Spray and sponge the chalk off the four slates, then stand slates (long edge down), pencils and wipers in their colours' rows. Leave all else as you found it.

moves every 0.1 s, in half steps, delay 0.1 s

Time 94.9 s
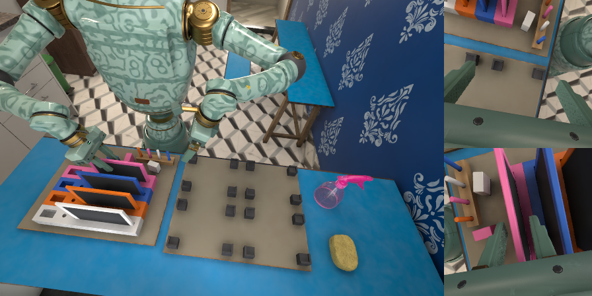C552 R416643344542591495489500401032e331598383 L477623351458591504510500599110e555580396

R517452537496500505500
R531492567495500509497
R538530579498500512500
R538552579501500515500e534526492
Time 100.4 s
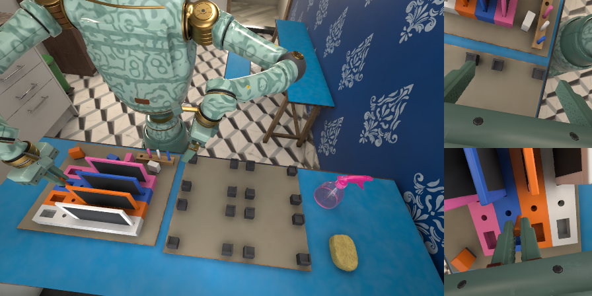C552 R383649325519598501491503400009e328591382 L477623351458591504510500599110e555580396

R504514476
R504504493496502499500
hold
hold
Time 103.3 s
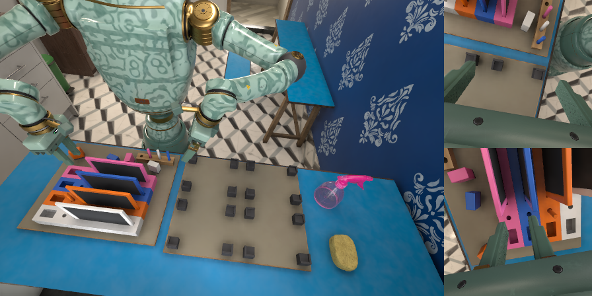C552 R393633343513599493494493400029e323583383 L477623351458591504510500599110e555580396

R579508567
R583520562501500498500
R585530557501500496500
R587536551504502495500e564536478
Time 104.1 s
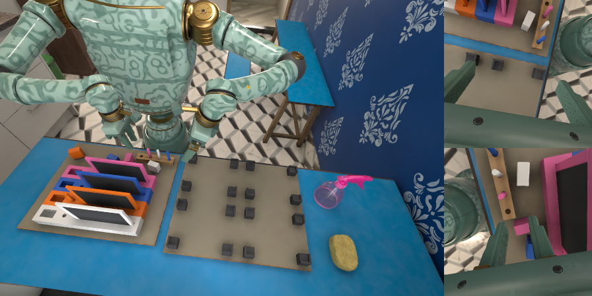C552 R430647368517598495492497400029e349593374 L477623351458591504510500599110e555580396

R543542516505504491500
R521528507502502494500
R508512502501502496500
hold
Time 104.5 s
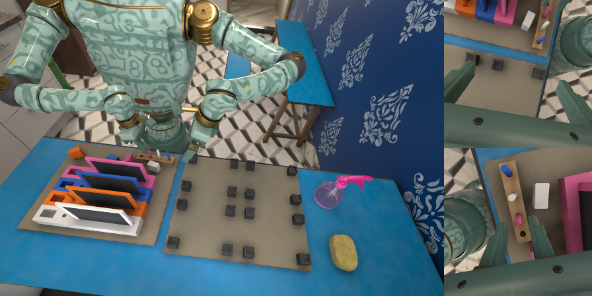C552 R436654370520598498489500401029e353599375 L477623351458591504510500599110e555580396

hold
R499516502
R499532504
R499538502499500502500
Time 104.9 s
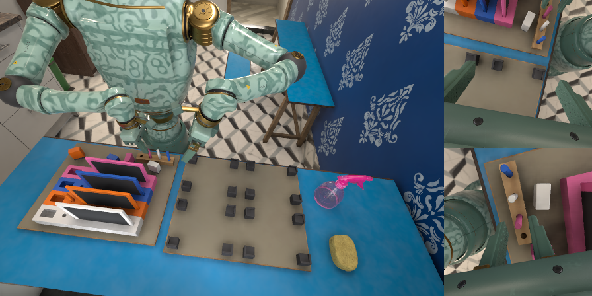C552 R436657370521598498489500401029e353602376 L477623351458591504510500599110e555580396

R497534501
R499520502
R500508500
hold
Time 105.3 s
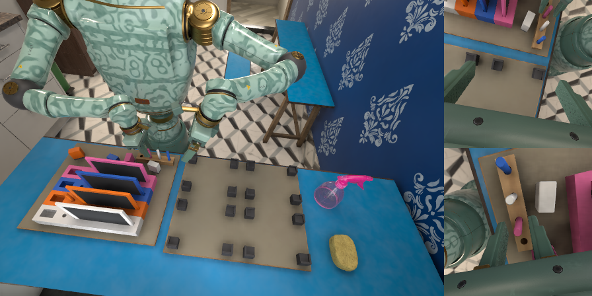C552 R436662370520598498489500401029e353604378 L477623351458591504510500599110e555580396

hold
R499500502500500500479
hold
hold
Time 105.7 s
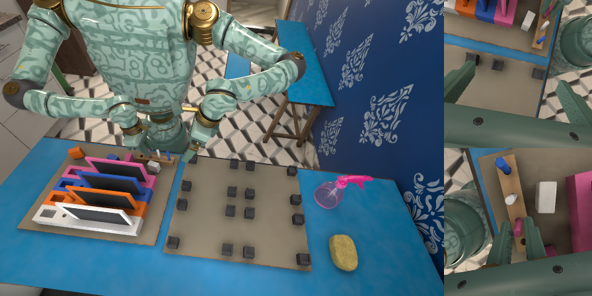C552 R436662370520598498489500401009e353604378 L477623351458591504510500599110e555580396

R500498500
R500496500
R500482500
R500466500
R500456500
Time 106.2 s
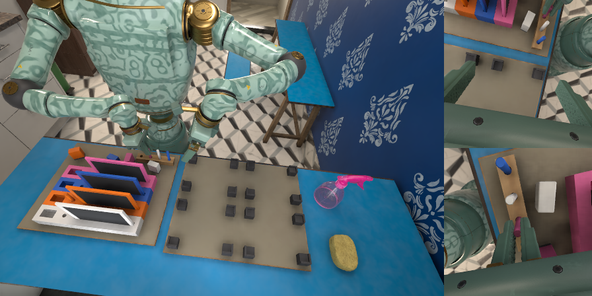C552 R436661370520598498489500401009e353603377 L477623351458591504510500599110e555580396

R497454501e495478490
R482448505504500501500
R462444509506498502500
R437450507506498500500
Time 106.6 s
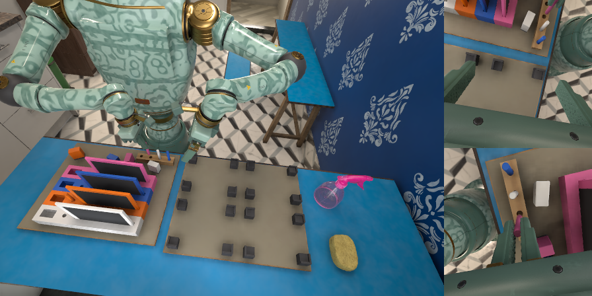C552 R433649370520598499489501401009e349595374 L477623351458591504510500599110e555580396

R415460504506498502500
R404472499
R401482489504500501500
R402494477
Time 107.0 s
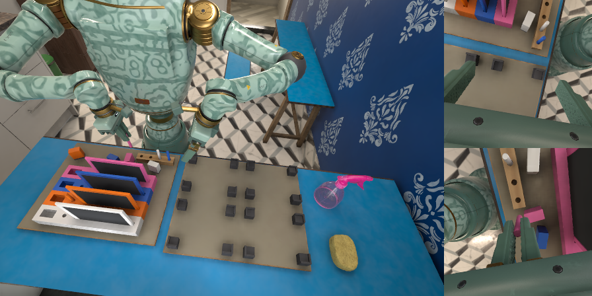C552 R415641370519598502490504401009e331589379 L477623351458591504510500599110e555580396

R404504465e427502550
R412516455500500500500
R421526445498500499500
R432534436496500499500 L500500500
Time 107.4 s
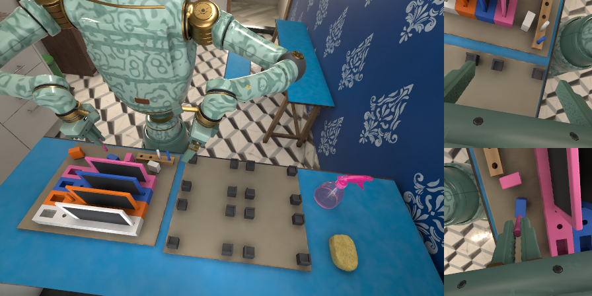C552 R396643361520598503490505401009e318590389 L477623351458591504510500599110e555580396

R446538434496502501500
R465532447494502500500
R481522462492502498500
R493510481
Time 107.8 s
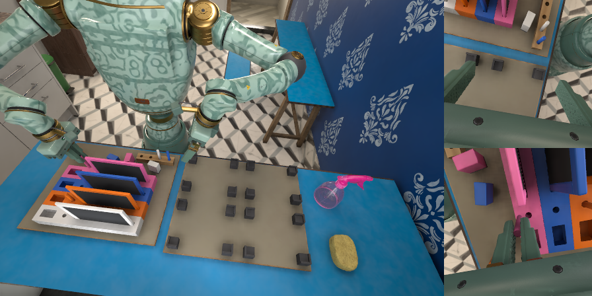C552 R386650349521598499490501401009e317594392 L477624351458591504510500599110e555580396

hold
hold
hold
hold
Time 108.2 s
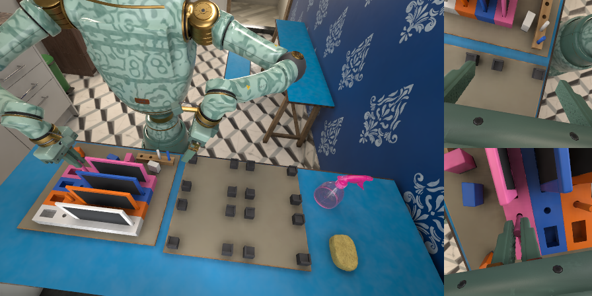C552 R386651347521598498489500401009e317594392 L477623351458591504510500599110e555580396

R499508502497500501500
R499518502497500503500
R499526502
R499530502
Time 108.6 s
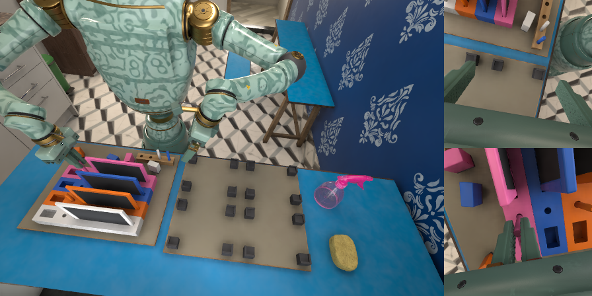C552 R386654347520598496489498401009e317596392 L477623351458591504510500599110e555580396

R499532502
R500528500
R500518500
R500506500
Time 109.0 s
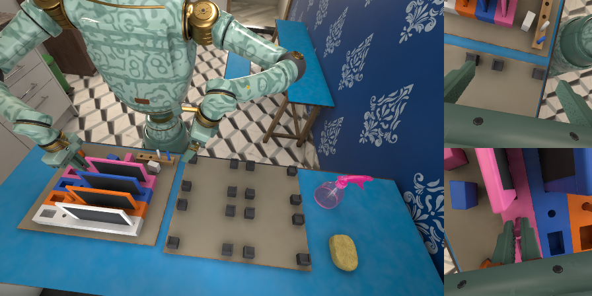C552 R386660347520598497489499401009e318599393 L477623351458591504510500599110e555580396

hold
hold
R499500502500500500517
hold
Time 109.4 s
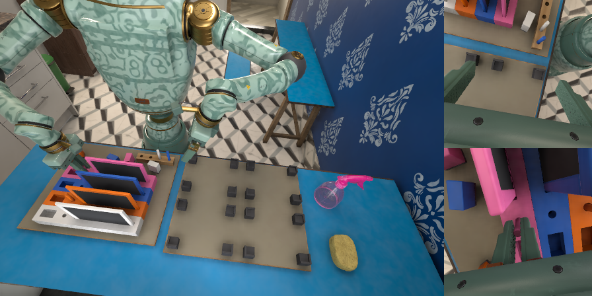C552 R386660347520598496489499401011e318599393 L477623351458591504510500599110e555580396

hold
hold
R500486500
R500464500
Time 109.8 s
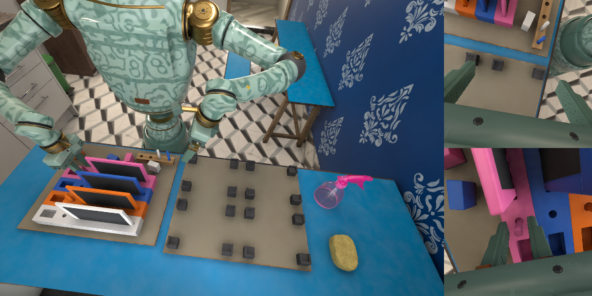C552 R386660347520598496489499401026e318599393 L477623351458591504510500599110e555580396

R501438503
R502416507497502501500
R513410519497502503503
R528416536497502503500
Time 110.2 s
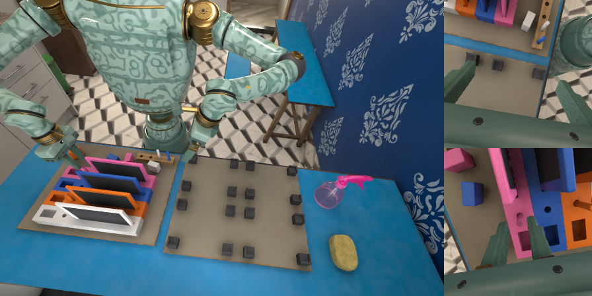C552 R386648348520598495488497401026e316593392 L477623351458591504510500599110e555580396

R552436546497502503500
R575466547
R591492544
R598510536
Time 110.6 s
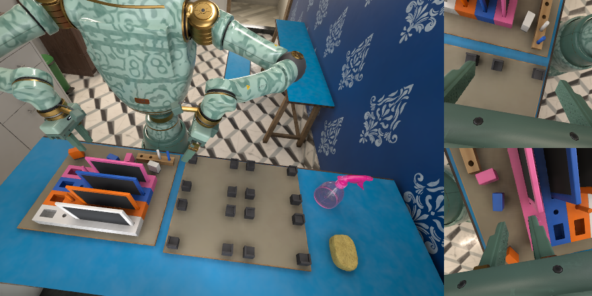C552 R399635358517598492487495401029e323585383 L477623351458591504510500599110e555580396

R599522532
R596530527
R598534523e585536471
R594538520501498498500
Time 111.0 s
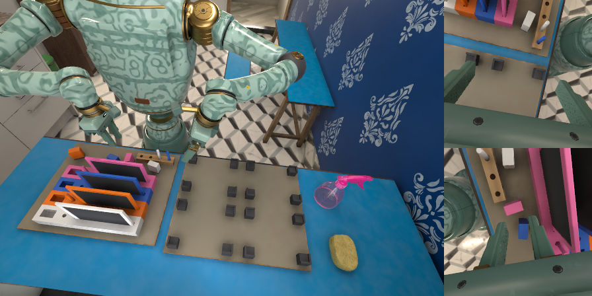C552 R420640365517598493487495401029e341590375 L477623351458591504510500599110e555580396

R593542517503498497500
R592544515503498497500
R577540510503498497500
R556532508504498495500
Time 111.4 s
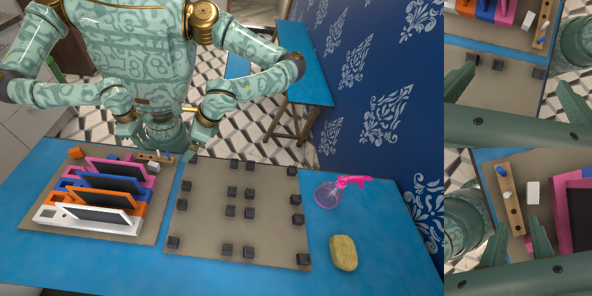C552 R439649369518598496488498401029e359597373 L477623351458591504510500599110e555580396

R532520504
R512508502
hold
hold
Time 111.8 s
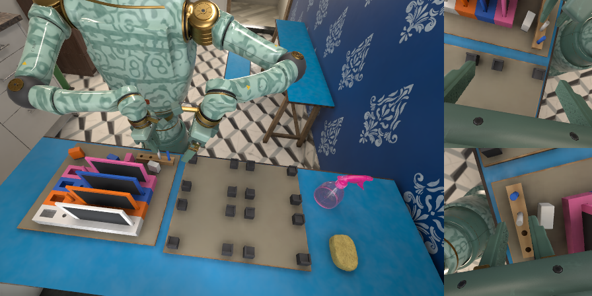C552 R446653370520598497489500401029e362599374 L477623351458591504510500599110e555580396

hold
hold
R499518497
R499536497501500498500
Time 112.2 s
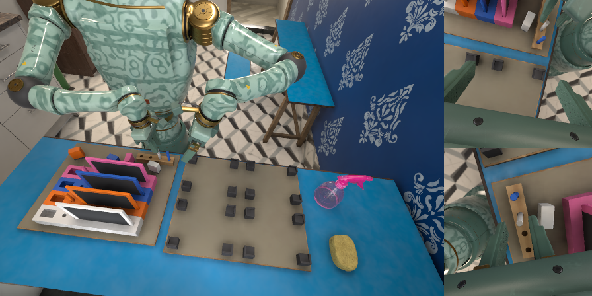C552 R446653369520598497489500401029e362600375 L477623351458591504510500599110e555580396

R499542497
R500534500
R499522502
hold
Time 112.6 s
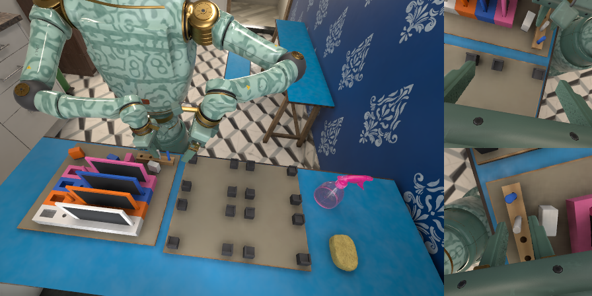C552 R445662369521598498489500401029e362605377 L477623351458591504510500599110e555580396

R500502500
R500500500500500500479
hold
hold
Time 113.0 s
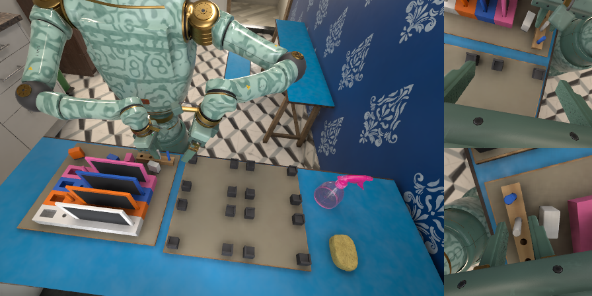C552 R445662369521598498489500401027e362605377 L477623351458591504510500599110e555580396

hold
R499496502
R499482502
R500464500
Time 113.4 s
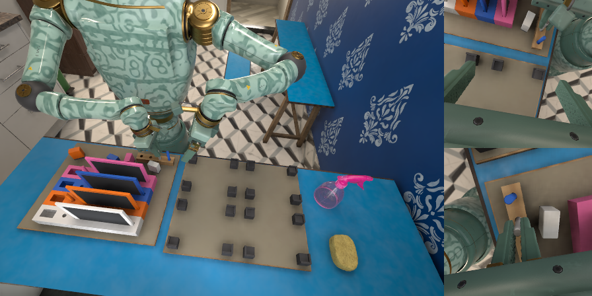C552 R445662369521598498489500401009e362604377 L477623351458591504510500599110e555580396

R500454500
R496448501501498503500
R481436494502498507500
R463424486503498511500e483442480
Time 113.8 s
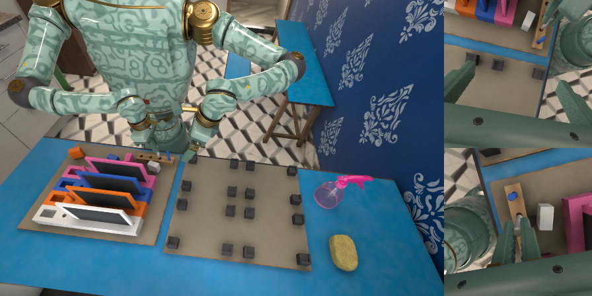C552 R444651369520598498490500401009e361596373 L477623351458591504510500599110e555580396

R444422478503496511500
R432424470503496509500
R426432464502498507500
R423438458502498507500
